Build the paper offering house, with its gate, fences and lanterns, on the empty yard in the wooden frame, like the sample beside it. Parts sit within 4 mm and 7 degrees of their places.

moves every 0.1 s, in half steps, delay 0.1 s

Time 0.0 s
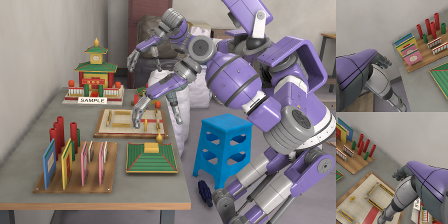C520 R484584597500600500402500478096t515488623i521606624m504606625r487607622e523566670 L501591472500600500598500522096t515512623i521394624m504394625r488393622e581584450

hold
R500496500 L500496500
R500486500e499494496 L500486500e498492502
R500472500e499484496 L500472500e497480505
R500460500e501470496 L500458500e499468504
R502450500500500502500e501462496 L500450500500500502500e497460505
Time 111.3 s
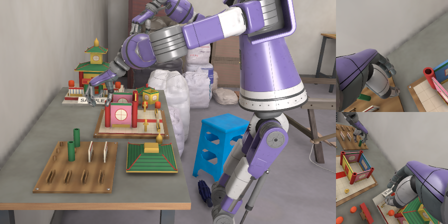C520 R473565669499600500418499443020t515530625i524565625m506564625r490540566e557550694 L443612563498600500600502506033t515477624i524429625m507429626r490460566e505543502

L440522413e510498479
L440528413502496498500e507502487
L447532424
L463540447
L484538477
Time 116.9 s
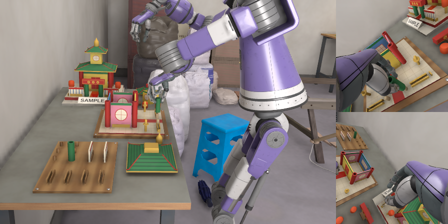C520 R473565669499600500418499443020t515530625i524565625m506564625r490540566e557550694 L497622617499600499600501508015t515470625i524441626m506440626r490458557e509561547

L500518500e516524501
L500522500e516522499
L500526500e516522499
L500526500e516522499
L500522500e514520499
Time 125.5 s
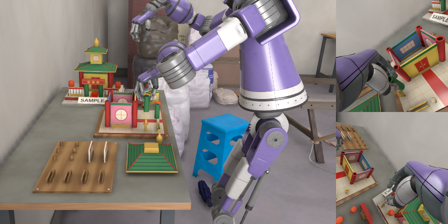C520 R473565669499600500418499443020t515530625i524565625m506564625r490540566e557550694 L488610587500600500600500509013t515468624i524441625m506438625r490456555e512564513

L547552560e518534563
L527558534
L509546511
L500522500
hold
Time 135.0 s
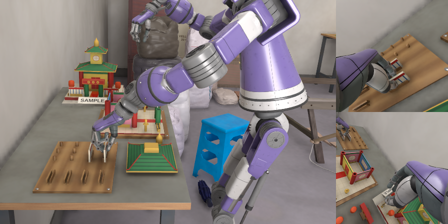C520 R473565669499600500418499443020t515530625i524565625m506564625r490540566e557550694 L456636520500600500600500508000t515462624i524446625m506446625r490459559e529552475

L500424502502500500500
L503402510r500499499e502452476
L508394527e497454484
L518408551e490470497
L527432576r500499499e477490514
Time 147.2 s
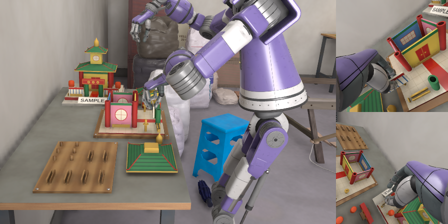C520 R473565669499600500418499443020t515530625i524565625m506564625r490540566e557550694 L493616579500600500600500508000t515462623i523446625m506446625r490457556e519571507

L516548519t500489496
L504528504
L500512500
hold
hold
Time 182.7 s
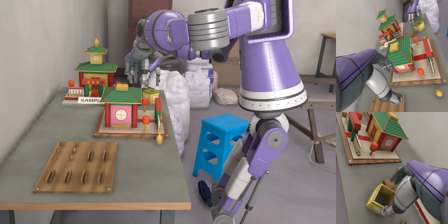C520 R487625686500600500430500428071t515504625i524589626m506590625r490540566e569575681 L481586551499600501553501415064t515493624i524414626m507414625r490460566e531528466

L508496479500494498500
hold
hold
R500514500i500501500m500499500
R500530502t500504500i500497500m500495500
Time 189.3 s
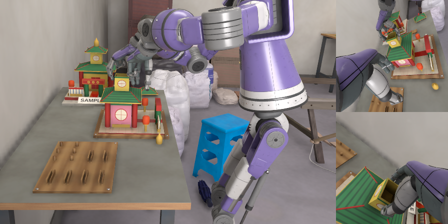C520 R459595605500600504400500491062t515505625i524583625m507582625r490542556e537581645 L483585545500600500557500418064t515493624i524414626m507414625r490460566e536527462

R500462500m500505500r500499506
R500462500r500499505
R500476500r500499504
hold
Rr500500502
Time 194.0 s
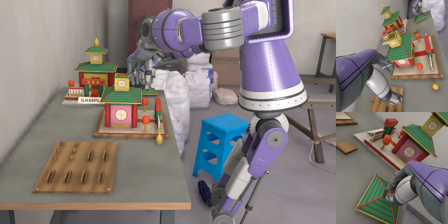C520 R480633724500600500402500478005t515537624i524556626m506558625r490540565e554564685 L483585545500600500557500418064t515493624i524414626m507414625r490460566e536527462

R500498500i499495499r500500497
R500482500
R500462496r500500497
R496438474
R491430447500502500500r500501497
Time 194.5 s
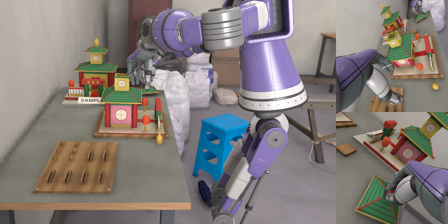C520 R480630724500600500402500478005t515537624i524555626m507558625r490540560e556565686 L483585545500600500557500418064t515493624i524414626m507414625r490460566e536527462

R487434421
R486442405498504500500
R483448397r500501498
R481450399498504502500
R481448399
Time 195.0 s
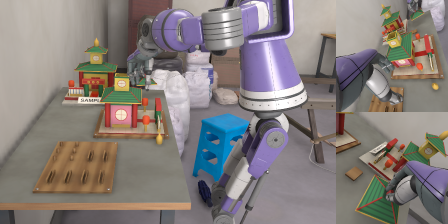C520 R477615707501600500402501481005t515537624i524555626m507558625r490541557e569568687 L483585545500600500557500418064t515493624i524414626m507414625r490460566e536527462

R483450399498502500500e495514488
R483450401498504500500e485514485
R483448399e476514482
R483448401500504500500
R483450401
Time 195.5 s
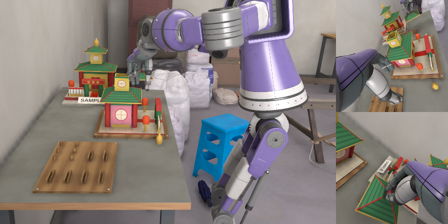C520 R473602682500600500401500484005t515537624i524555626m507558625r490542556e568571684 L483585545500600500557500418064t515493624i524414626m507414625r490460566e536527462

R483450401500502500500
R483450401500502500500
R483450401498504500500m499496498r500501500
R483448399
R483448399498502500500
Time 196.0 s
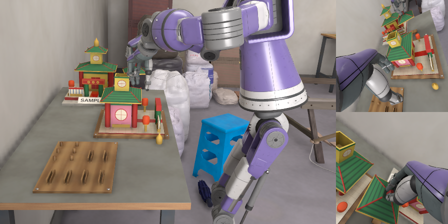C520 R468588654500600500401500487005t515537624i524555626m506558625r490542556e556573678 L483585545500600500557500418064t515493624i524414626m507414625r490460566e536527462

R483450401500502498500
R483450403500504498500
R483450403500504500500
R483448399
R483454399500502500500
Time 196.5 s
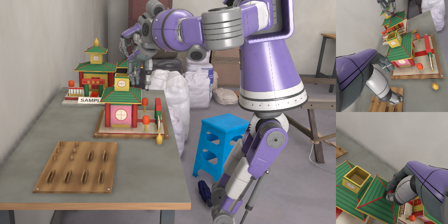C520 R464575628500600500401500490004t515537624i524555626m506558625r490543556e537571665 L483585545500600500557500418064t515493624i524414626m507414625r490460566e536527462

R483480403500504500500
R485510415
R491534445
R496540476
R500530496
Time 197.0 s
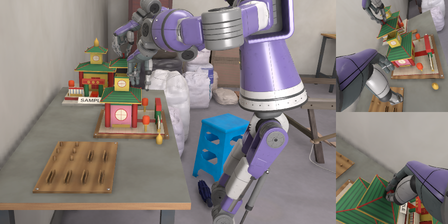C520 R460572606500600500400500492004t515537624i524555626m506558625r490543556e527570650 L483585545500600500557500418064t515493624i524414626m507414625r490460566e536527462

R500510500
hold
hold
R500502500498502502500
R500504500496504502500
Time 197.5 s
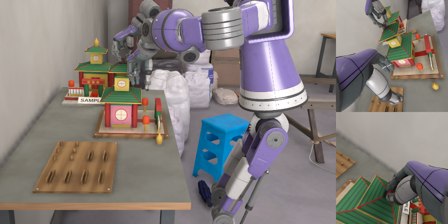C520 R460576605500600500400500492004t515537624i524555626m506558625r490543556e528571650 L483585545500600500557500418064t515493624i524414626m507414625r490460566e536527462

R500506500496504504500
R500506498
R500512498500502502500
R500518500
R500522500
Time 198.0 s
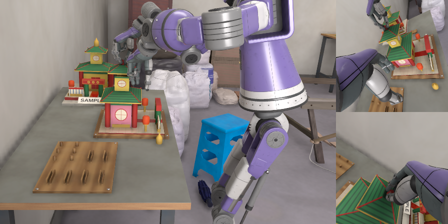C520 R460578605497600498400497495004t515537624i524555626m506558625r490543556e530573650 L483585545500600500557500418064t515493624i524414626m507414625r490460566e536527462

R500520500
R500514500
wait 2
R500500500t501506498m500498499
Rt500502500i500499500m500499500
Rt500499500i500501500m500501500
Rt500499500i500501500m500501500
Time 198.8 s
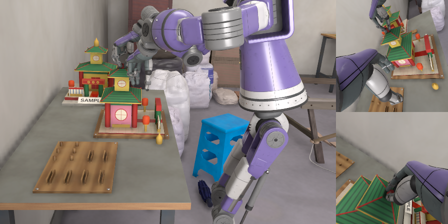C520 R460582605497600498400497495004t515537624i524555626m506558625r490543556e532575651 L483585545500600500557500418064t515493624i524414626m507414625r490460566e536527462

R500500500t500498500i500502500m500502500
Rt500498500i500503500m500503500
Rt500494500i500508500m500506500r500499502
Rt500492500i500510500m500508500r500499505
Rm500505501r500499505
R500490500r500499506 L504508504t500495500i500505500m500506500
R500476500i500501500m501500500r500499505 L511522509t500489500i500511500m500511500
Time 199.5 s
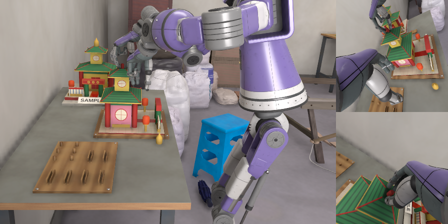C520 R460581605497600498400497495023t515528625i524566626m506567625r490542560e532575651 L483585545500600500557500418064t515493624i524414626m507414625r490460566e536527462

R503460516500496500500r500499504 L524542518t500488500i500511500m500512500
R508452543500490500500 L535564529t500490500i500505500m500505500
R514456573500482498500 L543578536t500497500i500505500m500504500
R518472593500478498500r500500501 L548584538t500497500i500503500e483540518
R521484601502476500500 L548586538t500498499i500504499m500503499r500500499e484544521
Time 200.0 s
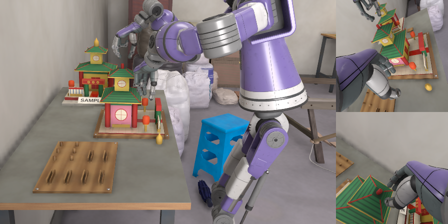C520 R462572613498600498401498488025t515527625i524567626m507567625r490540565e531571656 L490598550500600500557500418040t515480625i524425626m507425625r490460566e534532464

R523488604502474500500 L545592536t500499500i500501500m500501500r500501500
R521486605502474498500 L537594531
R521490605502474498500 L528598522
R521488605502474498500 L517586515
R521488605500474498500 L508566505r500499500
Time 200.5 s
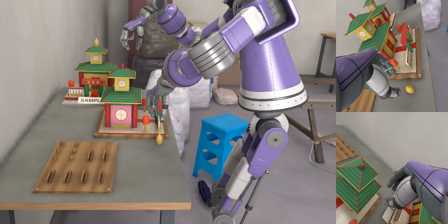C520 R467569639499600499406499466025t515527625i524567626m507567625r490541566e542567674 L500621558500600500557500418036t515479624i524428626m507428625r490460566e532546470

R521488603500476498500 L502540502
R521488601502476500500e529476538
R517490585502480500500
R514492565502484500500
R507496539502490500500
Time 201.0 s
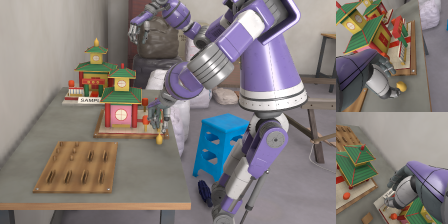C520 R472566664499600499415499447025t515527625i524567626m507567625r490541566e551561685 L501630559500600500557500418036t515479625i524428626m507428625r490460566e532552473

R504498518
hold
hold
hold
L500524500t500494500i500506500m500505500
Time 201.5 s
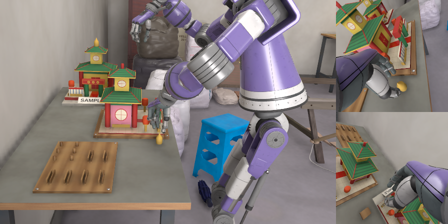C520 R474565670499600500418500443025t515527625i524567626m507567625r490541566e552559687 L501630559500600500557500418036t515479625i524428626m507428625r490460566e532552472

L502544500
L502554500i500506500m500505500
L500546500t500495500i500506500m500505500
L500532500t500495500i500506500m500505500
L500518500t500495500i500506500m500505500
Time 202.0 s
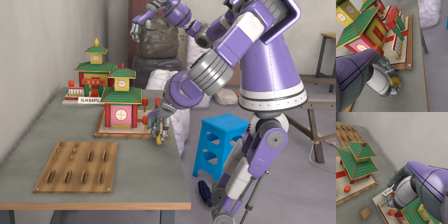C520 R474565670499600500418500443025t515527625i524567626m507567625r490541566e552559687 L501641559500600500557500418022t515472625i524436626m507435625r490460566e533557475

Lt500500499i500501500m500505500
Lt500496499i500503499m500501499
Lt501491498i499504499m499502499r500500498
Lt501489497i499505498m499502498r500500497
Lm500504498
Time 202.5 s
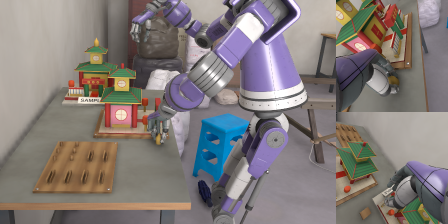C520 R474565670499600500418500443025t515527625i524567626m507567625r490541566e552559687 L501642559500600500557500418018t515471624i524439626m506437625r490459566e533558476

Lt501492498r500500497
L500496500t500494499i499504499m500504499r500500497
L500480500e492484495
L500456500m500503499r500500497
L500424500r500499498
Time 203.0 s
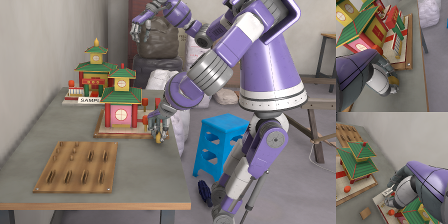C520 R474565670499600500418500443025t515527625i524567626m507567625r490541566e552559687 L501639559500600500557500418017t515471624i523440625m506437625r490459561e533557475

L498398500
L493388507
L485386517500498500500t501491498m500504499r500499499
L473390533500496500500i500504499r500499498
L462402544498492498500t502490498i500505499e450468526
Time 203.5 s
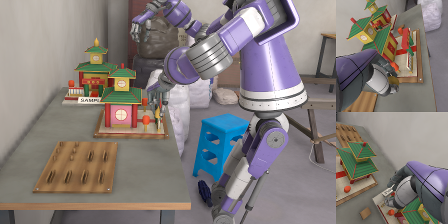C520 R474565670499600500418500443025t515527625i524567626m507567625r490541566e552559687 L499613561499600501558501418017t514470624i523439625m507437625r490458558e531545470

L447412559500490498500r500499498e434472546
L438424568500490500500m499505498
L434432574500490500500
L434432574500488500500
L434434574500488500500
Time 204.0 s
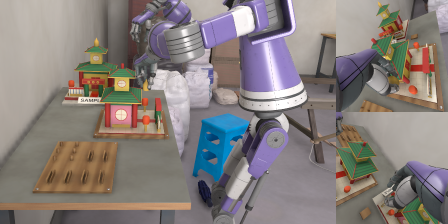C520 R474565670499600500418500443025t515527625i524567626m507567625r490541566e552559687 L485592577500600500565500424017t515470625i524440626m506437625r490457556e515539482

L434436574500488502500t501494499i499504499m500503499
L434436574500488502500r500501501
L436436572500488500500t501493498m500504499e457464582
L436436572500488500500i499503499m500503499r500501502e463460584
L436442570500488502500e471464583
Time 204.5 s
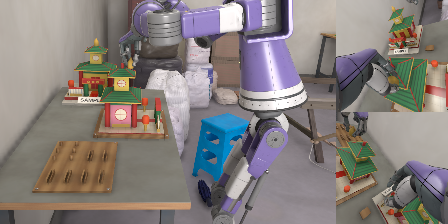C520 R474565670499600500418500443025t515527625i524567626m507567625r490541566e552559687 L470578594501600500572499430017t515470625i524440626m506437625r490458557e502532503

L452478552500490502500
L472514529i499504498m500504498
L489524509t501492498i499505498r500500499
hold
Lr500499499
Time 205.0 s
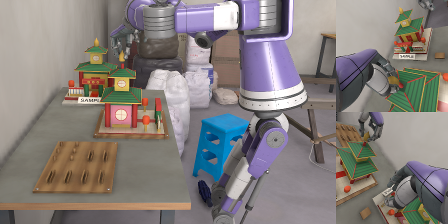C520 R474565670500600500418500443025t515527625i524567626m507567625r490541566e552559687 L459573605500600500576500435017t515470625i524440625m506437625r490458558e497529517

hold
hold
L502504502
L503508506498500498500
L503514506496500498500
L500518504
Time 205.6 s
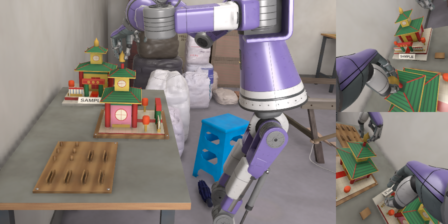C520 R474565670499600500418500443025t515527625i524567626m507567625r490541566e552559687 L460574606500600500576500435017t515470625i524440625m506437625r490457557e497530517

L500522500
L500524500
L500524498
L500522500
L500514500
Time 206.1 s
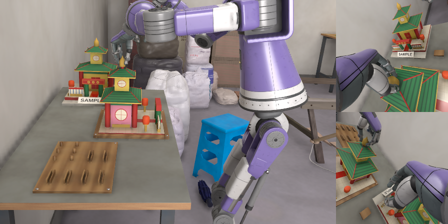C520 R474565670499600500418500443025t515527625i524567626m507567625r490541566e552559687 L460580606501600498576498435017t515470625i524440625m506437625r490457557e498532518

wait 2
L500500500t500493498i499503499m500503499
Lt500498500i500501500m500501500
L500498500t500501500i500499500m500499500
Lt500501500i500499500m500499500
Lt500502500i500498500m500498500
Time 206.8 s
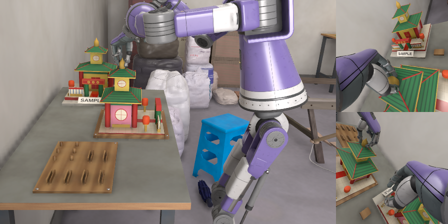C520 R474565670499600500418500443025t515527625i524567626m507567625r490541566e552559687 L460581606501600498576498435019t515472625i524439625m506437625r490457557e498533518

L500500500t500502500i500497500m500497500
Lt500505500i500493500m500494500r500501501
Lt500507500i500490500m500492500r500502505
Lr500501505
Li500495500r500501506
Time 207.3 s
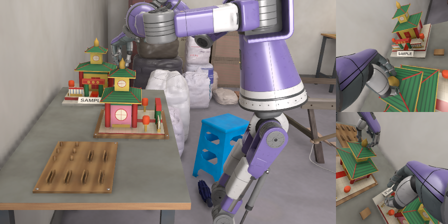C520 R474565670499600500418500443025t515527625i524567626m507567625r490541566e552559687 L460581606501600498576498435028t515475625i524434625m506432625r490458558e498533518

Lr500501504
Lt501499500i499500500m500501500r500501503
Rt500494500i500506500m500506500 L500488500t501505500i500495500m500495500
Rt500488500i500511500m500512500 L500468500t500510500i500489500m500489500r500500501
Rt500484500i500516500m500516500 L502440498t500516500i500484500m500484500
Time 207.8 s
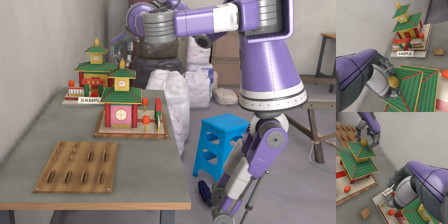C520 R474565670499600500418500443025t515527625i524567626m507567625r490541566e552559687 L460581606501600498576498435037t515479625i523427625m506427625r490460565e498533518

Rt500482500i500517500m500517500 L503416492t500517500i500483500m500483500e495452492
Rt500483500i500517500m500517500 L513426467500504500500e503456464
L524458434500508500500
L532496407502510500500
L537516400502512500500
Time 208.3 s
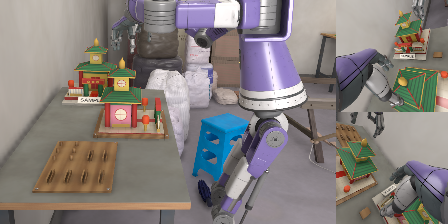C520 R474565670499600500418500443077t515501625i524593626m507593625r490541566e552559687 L462565600500600498574499433079t515500625i524406626m507406625r490460566e498525511

L537528400500512498500
L538528402500512498500
L538530402500512498500e562506404
L537530400500514500500
L537530398500514500500
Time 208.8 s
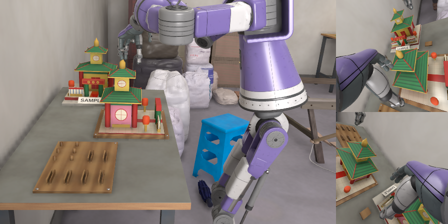C520 R474565670499600500418500443080t515499625i524595626m507595625r490541566e552559687 L472571574500600499567500426080t515501625i524406626m507405625r490460566e511529485

L537528400500512500500
L536532405500510498500
L534538411502510498500
L524544434502508498500
L513544463
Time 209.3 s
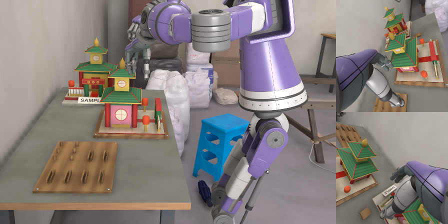C520 R474565670499600500418500443080t515499625i524595626m507595625r490541566e552559687 L481579550500600500559500419080t515501625i524406626m507405625r490460566e532529465

L503532488498502500500
hold
hold
hold
hold
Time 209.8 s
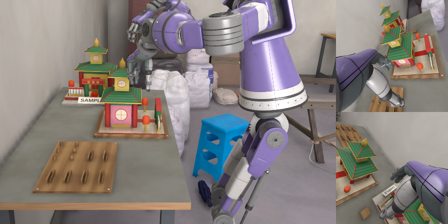C520 R474565670499600500418500443080t515499625i524595626m507595625r490541566e552559687 L483585545500600500557500418080t515501625i524406626m507405625r490460566e537530462

hold
hold
hold
hold
hold
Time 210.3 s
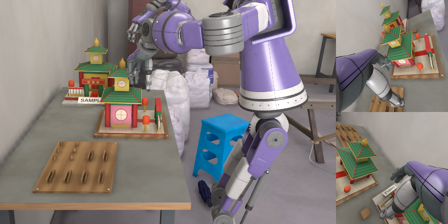C520 R474565670499600500418500443080t515499625i524595626m507595625r490541566e552559687 L483585545500600500557500418080t515501625i524406626m507405625r490460566e537530463

hold
hold
hold
hold
hold
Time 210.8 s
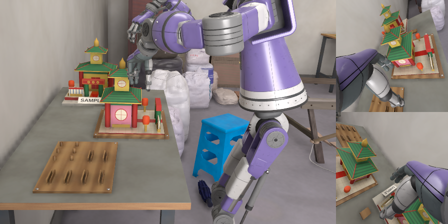C520 R474565670499600500418500443080t515499625i524595626m507595625r490541566e552559687 L483585545500600500557500418080t515501625i524406626m507405625r490460566e537530463

done
